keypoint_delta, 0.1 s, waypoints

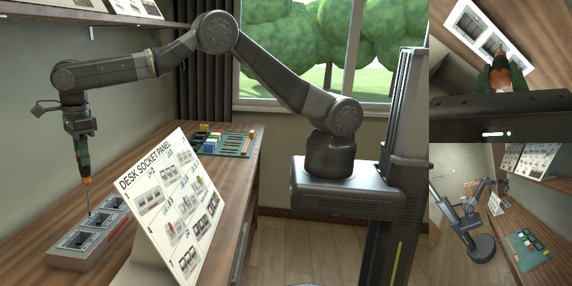R -357 316 804, 0 100 -1, -61 0 79, 31. Base. Camera 541, 0 32 95, 100 0 0

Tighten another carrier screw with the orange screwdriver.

R500498499508500530491499473 B500500500
